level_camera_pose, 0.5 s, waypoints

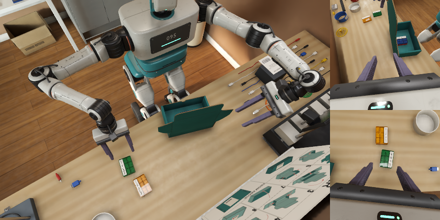R -190 837 209, 14 93 -34, -92 0 -39, 82. L 315 720 324, -63 76 -15, -25 -1 97, 56. Base. Camera 929, 0 90 44, 100 0 0
R452709302514593466408500461082 L579680331437576485475499597056 B500500500

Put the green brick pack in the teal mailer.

R452710297514593465408500461082
